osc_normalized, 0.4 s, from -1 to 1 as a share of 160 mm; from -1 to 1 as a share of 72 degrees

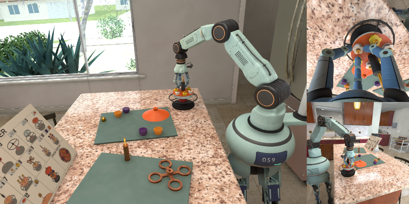R -463 -379 1042, 4 0 -100, 99 11 4, 31, tips 0 -24 146, 20 12 146, -20 12 146. Base. Camera 962 -502 1590, -91 -4 -42, -2 100 -6

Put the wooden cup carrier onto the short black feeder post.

[0.002, 0.005, 0.088, 0.000, 0.000, 0.000, 0.52, 0.000, 0.000, 0.000, 0.000, 0.000, 0.000, 0.000, 0.000, 0.000, 0.000, 0.000, 0.000]
